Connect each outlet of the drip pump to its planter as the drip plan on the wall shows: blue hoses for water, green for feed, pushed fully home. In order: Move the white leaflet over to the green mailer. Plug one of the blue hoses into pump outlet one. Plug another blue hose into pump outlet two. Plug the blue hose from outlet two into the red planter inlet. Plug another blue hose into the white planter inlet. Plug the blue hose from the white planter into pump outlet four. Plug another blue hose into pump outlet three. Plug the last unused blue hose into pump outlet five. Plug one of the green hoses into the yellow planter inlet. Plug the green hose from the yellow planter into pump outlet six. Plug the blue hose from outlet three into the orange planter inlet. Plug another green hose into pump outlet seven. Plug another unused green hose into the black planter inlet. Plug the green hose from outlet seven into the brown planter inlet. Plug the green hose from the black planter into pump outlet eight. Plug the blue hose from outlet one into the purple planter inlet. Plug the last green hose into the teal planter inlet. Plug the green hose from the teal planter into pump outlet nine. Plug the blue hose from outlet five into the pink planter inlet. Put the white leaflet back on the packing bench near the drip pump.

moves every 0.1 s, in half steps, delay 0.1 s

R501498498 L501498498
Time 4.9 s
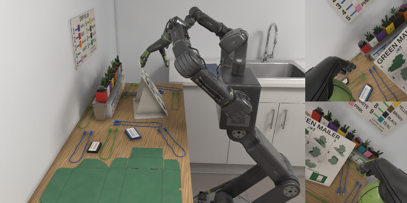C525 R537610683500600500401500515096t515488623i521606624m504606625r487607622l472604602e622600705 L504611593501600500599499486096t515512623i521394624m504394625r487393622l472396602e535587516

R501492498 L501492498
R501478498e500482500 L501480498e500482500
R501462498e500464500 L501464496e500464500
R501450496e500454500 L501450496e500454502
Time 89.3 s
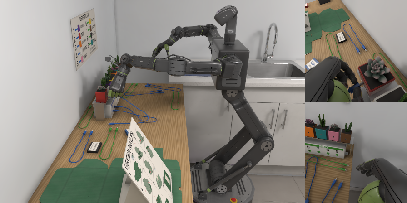C525 R517646750486591461406500533096t515488623i521606624m504606625r487607622l472604602e613609801 L442663613462590524514480597002t518466607i519443608m506455563r489457556l478458551e531612590

hold
Lt501492496i501509495
Lt501491495i501510494
Lt502489494i502511493
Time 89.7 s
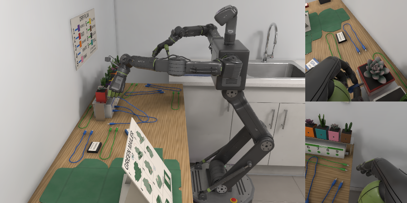C525 R517646750486591461406500533096t515488623i521606624m504606625r487607622l472604602e613609801 L441663613462589524514480597002t518465607i519443608m506455563r489457556l478458551e531612590

L508498498
L514496499
L518496500500502500500i498512492
L519498495500504500500t502492496i497510494
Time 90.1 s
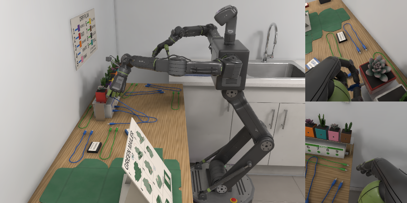C525 R517646750486591461406500533096t515488623i521606624m504606625r487607622l472604602e613609801 L444663614463589524515480597001t518465607i524443608m506455563r489457556l478458551e532612587

L513498495t502495498i496506496
Li496506496
Lt502495497
Lt500494497i500503499
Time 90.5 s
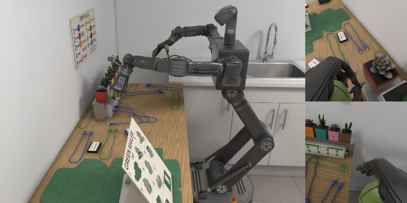C525 R517646750486591461406500533096t515488623i521606624m504606625r487607622l472604602e613609801 L445663613463589525516480597000t520462605i520448605m506455563r489457556l478458551e533612585

Lt499496498i500502500
Lt498498501i500501503m500501512r501503510l501503509
Lt499498502
Lt499497501
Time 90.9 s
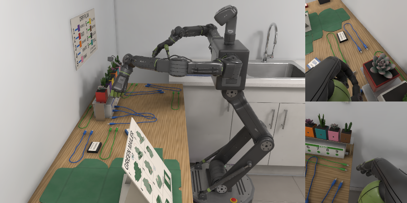C525 R517646750486591461406500533096t515488623i521606624m504606625r487607622l472604602e613609801 L445663613463589525516480597000t518460607i519448608m506457572r490460563l479461558e533612585

Lt500497498i500502499m500500502l500500501
Lt500497498i500503499m500500497r500499498l500499498
Lr500500497l501500497
Lm500500497l501500497
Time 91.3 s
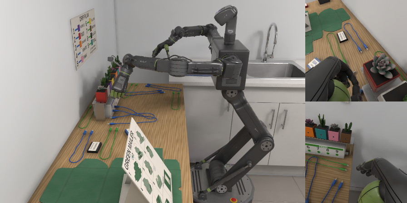C525 R517646750486591461406500533096t515488623i521606624m504606625r487607622l472604602e613609801 L445663613463589525516480597000t518460607i519448608m506456572r491459564l479461558e533612585

Lm500500497r499500497l500500498
hold
Lm500500498r500499499l500499499
L501500498501504496500
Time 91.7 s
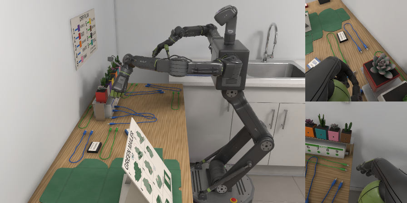C525 R517646750486591461406500533096t515488623i521606624m504606625r487607622l472604602e613609801 L445663613463589525516480597000t518460607i519449608m507456569r490459561l479460556e533612585

L497500495499510488500t500498498
L497500497499508488500
L500498498i500501498
hold
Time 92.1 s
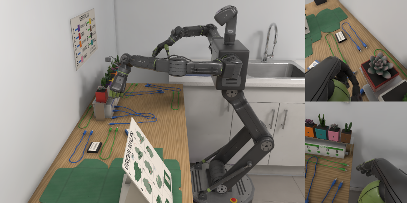C525 R517646750486591461406500533096t515488623i521606624m504606625r487607622l472604602e613609801 L444664613470592526519479596000t517460606i519449608m507456568r490459561l479460555e532612588

Li500501499
L514498497
L548498495495500503500
L582498491491500506500
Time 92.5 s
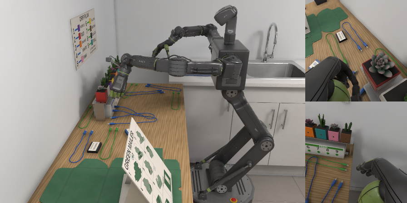C525 R517646750486591461406500533096t515488623i521606624m504606625r487607622l472604602e613609801 L449664613469592525519481596000t517460606i519448607m507456568r490459561l479460555e533611584

L596498490490500509500
L596498490488500509500e532486445
L595500492485498508500e531484456
L595498492485498508500
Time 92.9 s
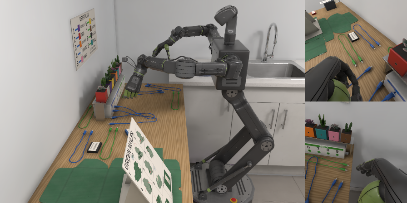C525 R517646750486591461406500533096t515488623i521606624m504606625r487607622l472604602e613609801 L469663611463591516520491598000t517460606i519448607m507456568r490459561l479460555e541609570

L595500492487500507500
L583500493489500507500
L548500495
L516498498498500500500
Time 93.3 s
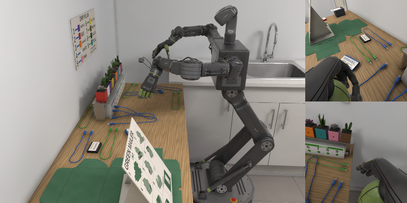C525 R517646750486591461406500533096t515488623i521606624m504606625r487607622l472604602e613609801 L485663609458590509520499598000t517460606i519448607m507456568r490459561l479460555e546609564

hold
hold
hold
hold
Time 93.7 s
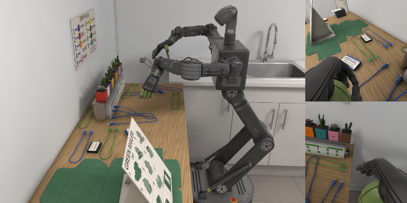C525 R517646750486591461406500533096t515488623i521606624m504606625r487607622l472604602e613609801 L484663609458590509520499598000t517460606i519448607m507456568r490459561l479460555e546609564

B494500500
B481501499
Lt500498499 B465503499
B453503499
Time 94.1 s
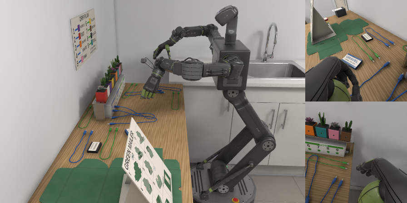C525 R523647750487591461406501533096t515488623i521606624m504606625r487607622l472604602e621610800 L490664609459591509520499598000t517460606i519448607m507456568r490459561l479460555e553609563

L515492494 B448503499
B450503498
B459503498
B473502499
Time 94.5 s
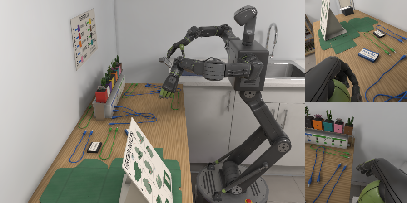C525 R548645747485591461406499534096t515488623i521606624m504606625r487607622l472604602e642609798 L515662606458590509520499598000t517460606i519448607m507456568r490459561l479460555e573609561

hold
hold
hold
hold
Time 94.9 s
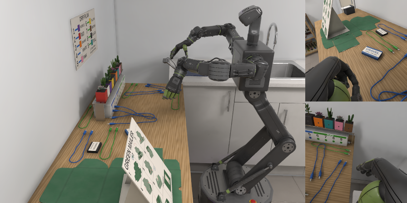C525 R547647747486591461406500534096t515488623i521606624m504606625r487607622l472604602e644608797 L514664606459591509520499598000t517460606i519448607m507456568r490459561l479460555e576609561

hold
hold
hold
hold
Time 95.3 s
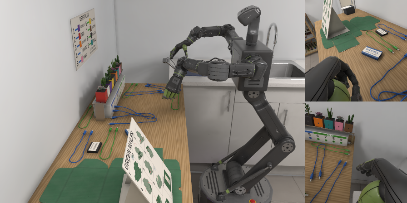C525 R549646747486591461406500534096t515488623i521606624m504606625r487607622l472604602e645609797 L516663606458590509520499598000t517460606i519448607m507456568r490459561l479460555e576609561

hold
hold
L475518526500494500500t500499499
L449538555500486500500t500502499i500497500m500500501r500500501l500500501
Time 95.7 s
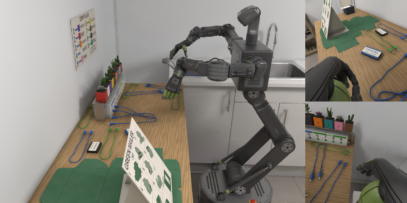C525 R548646747486591461406500534096t515488623i521606624m504606625r487607622l472604602e644609797 L513665608458590509519499598000t517460606i519448607m507456568r490459561l479460555e573610564

L436552568500484500500t500508501i499491500m500500502r500500502l500500502
L441556563500486500500t500510502i498487501r499499503
L459572544500490502500t500509502m500500502r500500502l500500502e465538572
L477580524500494502500t500504499m500500502r500500502l500500502
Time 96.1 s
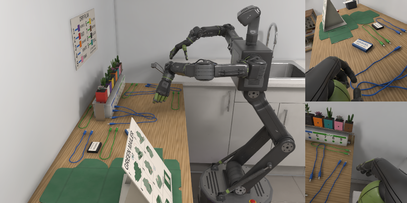C525 R548647747486591461406500534096t515488623i521606624m504606625r487607622l472604602e644609797 L500679621458591504509500600008t517470607i518436608m507456571r490459564l479460557e562617582

L492552508500496502500t500501499m500500504
L500516500r500501501l500501501
Lr500501501
hold
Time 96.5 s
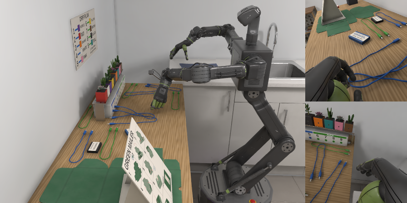C525 R548646747486591461406500534096t515488623i521606624m504606625r487607622l472604602e644609797 L499686623458590503507499600010t517471606i517435608m507457574r490460565l478461559e561621586

Li500501500
hold
L492508494500504500500
L476526487500508500500
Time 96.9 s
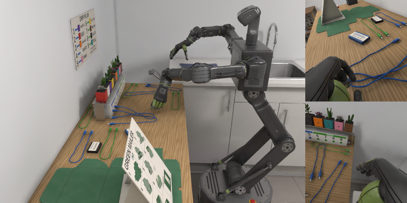C525 R548646747486591461406500534096t515488623i521606624m504606625r487607622l472604602e644609797 L498686623458590504508500600010t517471607i517435608m507457574r490460566l478461559e561621586

L472536486500508500500
L479532490500506500500
L491526496500504500500
L500522498500502502500
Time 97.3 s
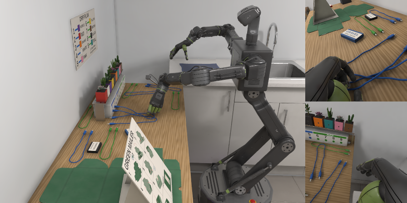C525 R548646747486591461406500534096t515488623i521606624m504606625r487607622l472604602e644609797 L493694621458591506512500599010t517471607i517435608m507457574r490460566l478461559e561626587

L503516497
hold
L501500498
hold
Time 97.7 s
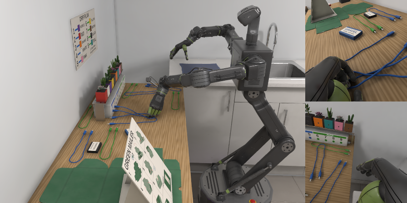C525 R548646747486591461406500534096t515488623i521606624m504606625r487607622l472604602e644609797 L494696621458590506513500599009t517471607i518436608m507457574r490460566l478461559e561627587

hold
hold
Lt500495500i501505500
hold
Li501505500
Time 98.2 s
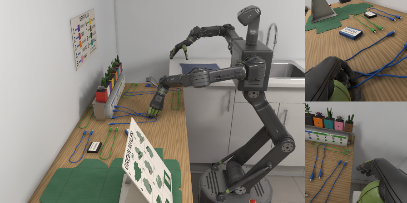C525 R548646747486591461406500534096t515488623i521606624m504606625r487607622l472604602e644609797 L494696621458590506513500599004t517467607i518439608m507456574r490460566l478461559e561627587

Lt500498500i500505500
Li500505500
Lt500498500i500505500
Lt500497500i501505500
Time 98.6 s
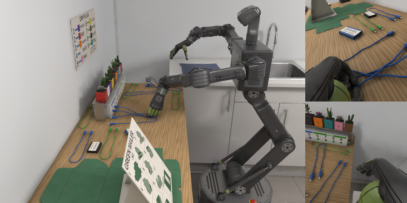C525 R548646747486591461406500534096t515488623i521606624m504606625r487607622l472604602e644609797 L494696621458590506513500599000t517465607i519445608m507456574r490460566l478461559e561627587

Lt500497500i501505499
Lt500497500i501505499
Lt500496499i500505498
Lt500495499
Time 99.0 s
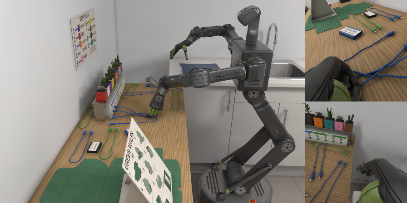C525 R548646747486591461406500534096t515488623i521606624m504606625r487607622l472604602e644609797 L494696621458590506513500599000t517463607i519449609m507456574r490460566l478461559e561627587

Lt500499499i500501499
Lt501495497i501505497m500500499
Lt501491494i502509493m500500497r500500497l501500497
Lt502487493i503512492
Lm500500497r500500497
L511494495m500500497r500500497l501499498
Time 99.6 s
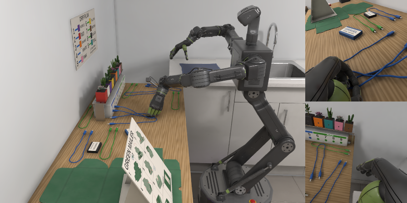C525 R548646747486591461406500534096t515488623i521606624m504606625r487607622l472604602e644609797 L494696621458590506513500599000t517462607i519449608m507456571r490460563l479461556e561627587

L526490490500498500500m500500497l501499498e503486487
L542490484500496500500m500500497r500500497l500499498
L557494479500494500500m500500497r500500497l500500498
L564498475500494500500m500500497l500500498
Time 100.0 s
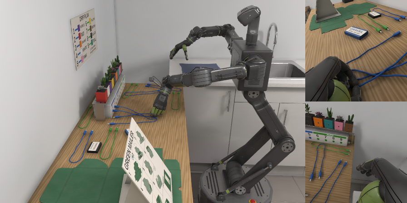C525 R548646747486591461406500534096t515488623i521606624m504606625r487607622l472604602e644609797 L502695618457590504510500599000t517462607i519449608m507456567r490460559l479460554e563625581

L566500476502494500500m500500497r500499498l500499498
L553500482m500500497e512496473
L526500490500498500500m500499498r499499499l500499499
Lm500499498r499499499l500499499
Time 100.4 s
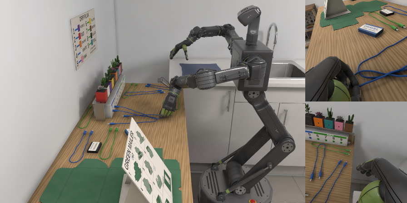C525 R548646747486591461406500534096t515488623i521606624m504606625r487607622l472604602e644609797 L512695614457590504507499600000t517462607i519449608m507456564r490459557l479459552e565624575

hold
Lr500499499
Lr500499499
Lt501489493i502509493m500500501r500499500
Lt501497496i501500496m499500503r500501502l500500502
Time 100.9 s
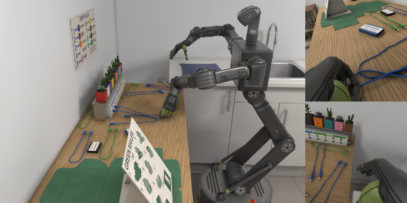C525 R548646747486591461406500534096t515488623i521606624m504606625r487607622l472604602e644609797 L512695614457590504507499600000t517462607i519449608m507455563r490458556l478458551e565625575

Lt500505500i499490499m499501508r500502507l501503505
Lt500508500i498488500m499499508r500501505l501504506
Lt500510501i498488501m500501504r500501503l501502506
Lt500505500i499494500m500500502r500500502
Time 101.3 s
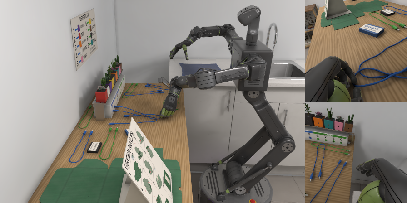C525 R548646747486591461406500534096t515488623i521606624m504606625r487607622l472604602e644609797 L512695614457590504507499600008t518469606i518437607m506455571r490459562l479462557e565625575

Li500498500m500500502r500500502
Lm500500502r500500502
L501488498m500500502r500500502
L501468498i500501500r500500502
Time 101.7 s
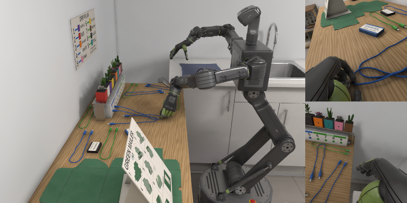C525 R548646747486591461406500534096t515488623i521606624m504606625r487607622l472604602e644609797 L512694614457590504507499600010t518471606i518435607m506456573r490460565l479461559e565624575

L501454498m500500501
L503452497
L501464498
L502482500
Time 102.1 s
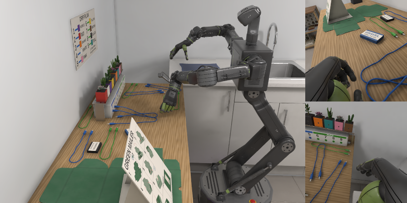C525 R548646747486591461406500534096t515488623i521606624m504606625r487607622l472604602e644609797 L512685614457590504507499600010t518471606i518436607m506456574r490460566l479461559e566620573

hold
hold
hold
B503500500
B513500500
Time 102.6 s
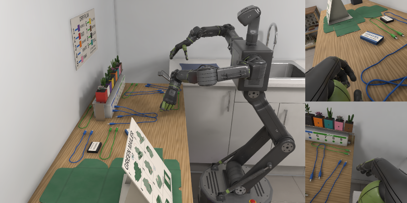C525 R548646747486591461406500534096t515488623i521606624m504606625r487607622l472604602e644609797 L512685614457590504507499600010t518471606i518436607m506456574r490460566l479461559e566620574

B526500500
B537500500
B544499500
B547499500
